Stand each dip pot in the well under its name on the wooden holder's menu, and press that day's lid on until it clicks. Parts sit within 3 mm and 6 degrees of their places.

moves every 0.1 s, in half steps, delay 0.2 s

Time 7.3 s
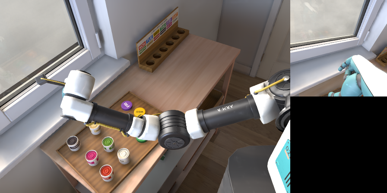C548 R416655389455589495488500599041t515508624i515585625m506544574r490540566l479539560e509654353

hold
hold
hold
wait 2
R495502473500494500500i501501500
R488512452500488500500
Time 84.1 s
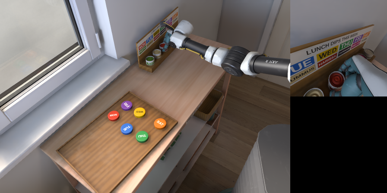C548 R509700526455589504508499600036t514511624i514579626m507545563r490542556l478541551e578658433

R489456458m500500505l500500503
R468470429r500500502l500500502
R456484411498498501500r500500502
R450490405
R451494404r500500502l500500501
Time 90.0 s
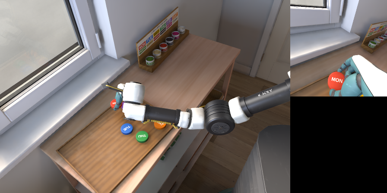C548 R453694423454589500501500600030t515516624i515577625m506544565r490541557l479541553e550670375

R554488580
R557494580
R556494583
R555496581
R555496581
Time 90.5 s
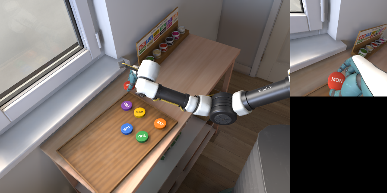C548 R469691447454589500501500600030t515516624i515577625m506545563r490542556l478542551e561677394

R556496583502498499500
R555494581
R555496581
R555496581
R555496581
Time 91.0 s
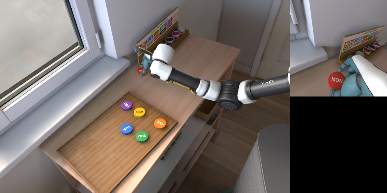C548 R483690470455589500500500600030t515516624i515577625m506545563r490542556l478542551e574678412

R556498578
R546498565
R535496547
R521496525500500500500t502514498r500501499
hold
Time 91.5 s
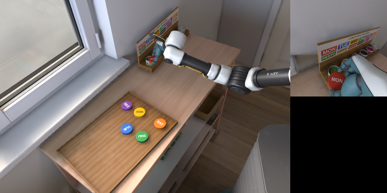C548 R496691489455589500500500600030t515516624i515577625m506545563r490542556l478542551e584674424

hold
hold
R500496497
R498496501
R486500511
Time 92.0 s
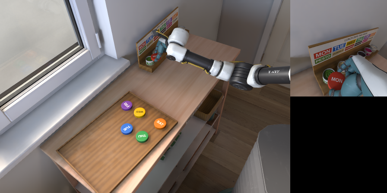C548 R498691493455589500500500600030t516516624i515577625m506545563r490543556l478542551e586673426

R470504520
R464508522
R469510518501500502500
R483512510
R496512501
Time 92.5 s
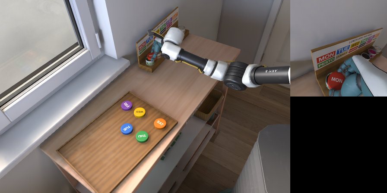C548 R492693497455589500500500600030t516516624i515577625m506545563r490543556l478542551e578670424

R502512499
R503512498
R503508498
hold
hold
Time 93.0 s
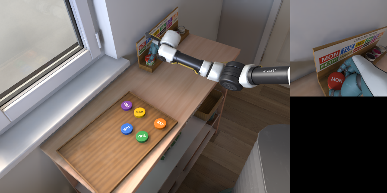C548 R490697498454589500500500600030t516516624i515577625m506545563r490543556l478542551e575669423

Rt500511499i501490499
R500494497t500504500i500497500
R500492497t500499500i500501500
R500488497t500497500i500503500
R503480498t500495500i500505500
R504472495t500493500i500507500m500499505r500500503l501498503
